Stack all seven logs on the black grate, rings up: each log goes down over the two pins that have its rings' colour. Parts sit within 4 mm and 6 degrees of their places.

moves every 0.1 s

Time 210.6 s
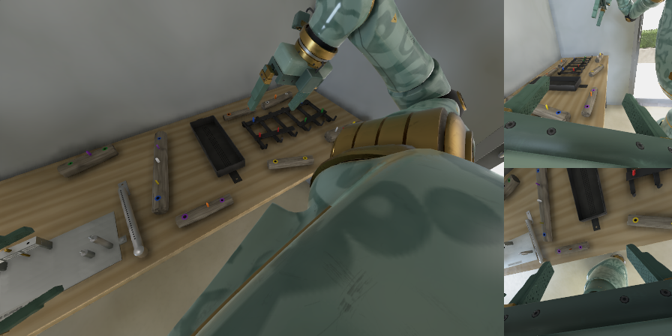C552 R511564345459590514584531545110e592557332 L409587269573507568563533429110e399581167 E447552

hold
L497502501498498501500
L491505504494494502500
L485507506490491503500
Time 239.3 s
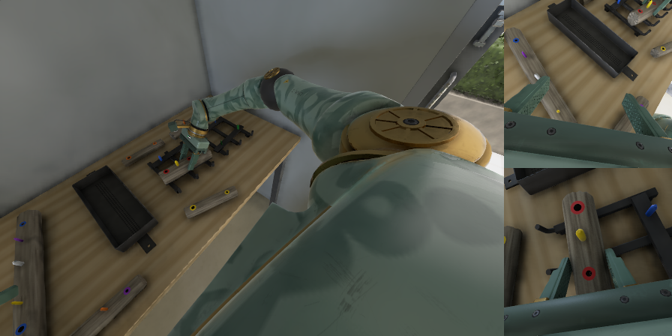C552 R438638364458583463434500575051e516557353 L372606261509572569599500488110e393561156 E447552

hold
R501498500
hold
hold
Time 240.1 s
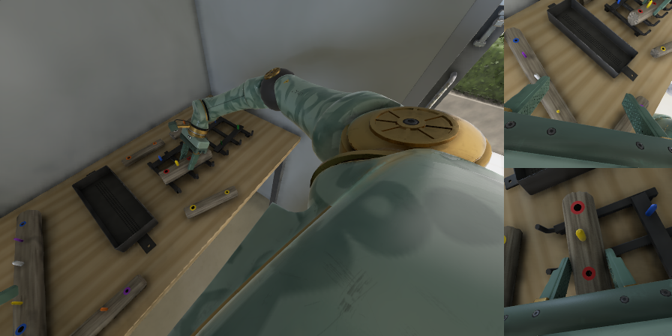C552 R438638364458583463434500575051e516557353 L372606261509572569599500488110e393561156 E447552

hold
hold
hold
R501493500 L496500502499498500466
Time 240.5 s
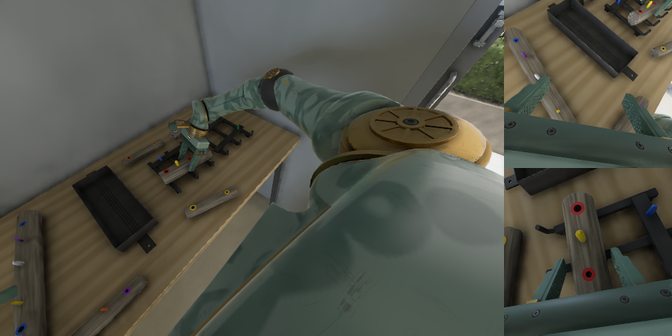C552 R438638364458583463434500575066e516557353 L372606261509572569599500488110e393561156 E447552

R501480500 L488500506498493500500
R501467500 L481500511498488500500
R501457499 L476501514497485500500
R500452495500502501500 L473501514496483500500
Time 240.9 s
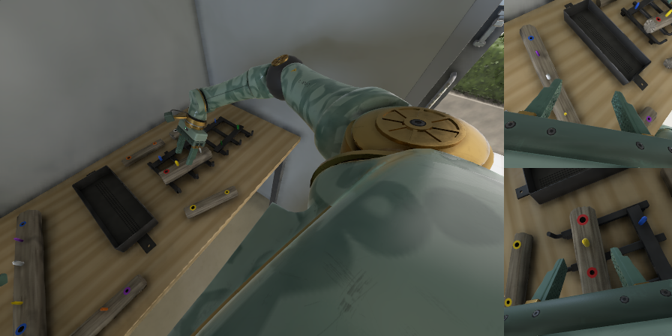C552 R438626364458583463434500575066e520550356 L365606265499574567600500502076e391562161 E447552

R500452489499505502500 L473502512496482500500
R501458482497508503500 L475502511496482500500
R501468475496512505500 L477502511496482500500
R501479473496514506500 L478501511496482499500
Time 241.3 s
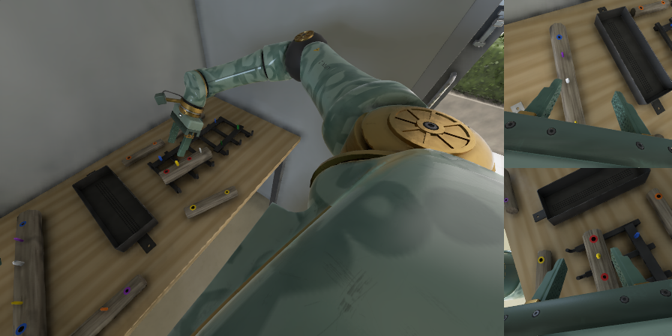C552 R438611359451580465441500581066e531541358 L355607270485578561597500524076e389562170 E447552

R502488475496514506500e524492501 L480502510496482499500
R502493479496512506500 L482502508496482499500
R502496484497510505500 L484503507496483498500
R502497490498506503500 L487504506496485498500
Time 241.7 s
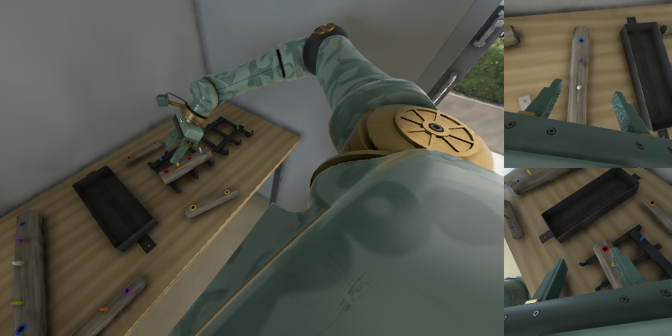C552 R438606348438573473459499591066e539539358 L346608274472582550587499550076e388562179 E447552

R501498495499503502500 L491505505497488499500
L495504503498492500500
L498502501
hold
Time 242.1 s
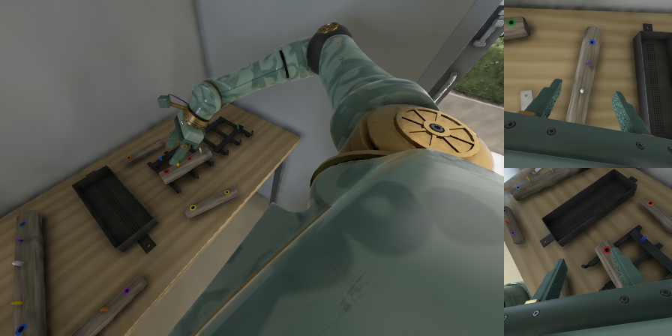C552 R438605347436572474462499592066e540538358 L343610275467584544580500560076e388562184 E447552

hold
hold
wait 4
L500516500
L500533500
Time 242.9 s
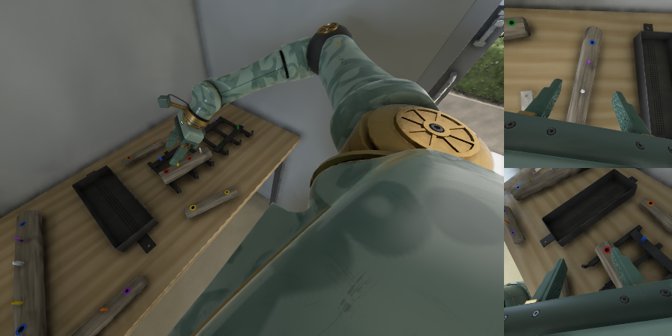C552 R438605347436572474462499592066e540538358 L343610275467584544580501560076e388563184 E447552

R500500500 L500547499501500499500
L500550499
L500549499
L501543500
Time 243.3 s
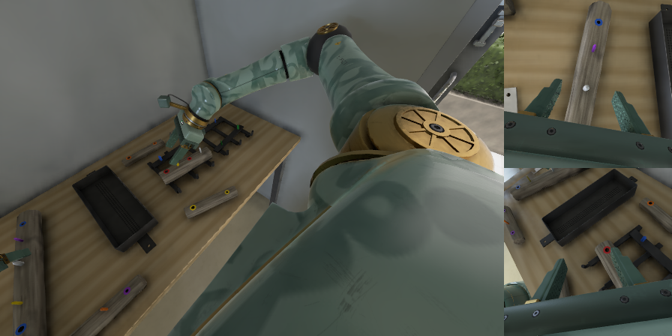C552 R438606347436572474462499592066e540539358 L343632275468584544580499560076e392572187 E447552

L500536500
L500530499
L500522499
L501515500
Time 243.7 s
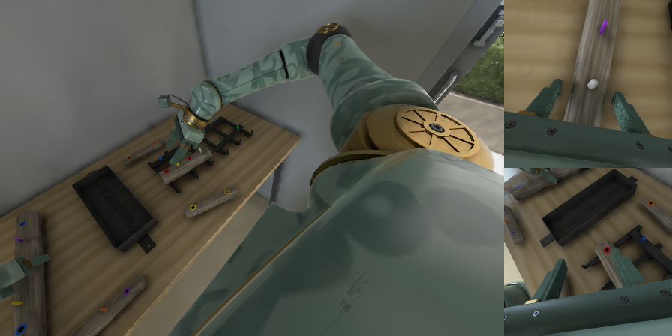C552 R438606347436572474462499592066e540539358 L343645275468584544580499560076e396578191 E447552

L501508499
hold
hold
L500499500500500500460
